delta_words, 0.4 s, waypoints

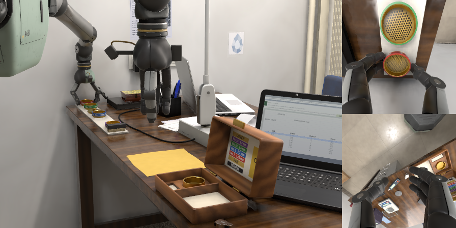R -36 246 1022, 0 100 -1, 8 1 100, 46, tips 0 -33 145, 23 31 146, 0 31 146, -23 31 146. L -383 503 2261, -1 100 0, -94 -1 -35, 53, tips 0 31 144, 23 -40 146, 0 -39 146, -23 -100 132. Base. Camera 529, 0 24 97, 100 0 0

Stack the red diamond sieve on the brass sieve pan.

R right 0 close 1t500500500i500500501m500500501r500500501 L up 25 near 4 tipaway 0 close 16t500491499i500508500m500510499r500510508 B500500500
